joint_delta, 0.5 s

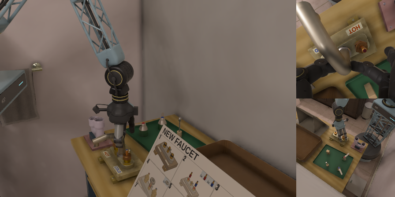R joints 11 38 -3 119 12 25 -103, 601 -113 914, -2 6 -100, 18 98 6, 18, tips 0 -23 157, 30 94 177, 0 18 160, -30 95 176. Torso joints 593. Camera 597 -1047 1453, 11 93 -36, 99 -12 -1

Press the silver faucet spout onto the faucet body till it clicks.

R498494498500498506502502t500498500i500500500m500501500r500501500
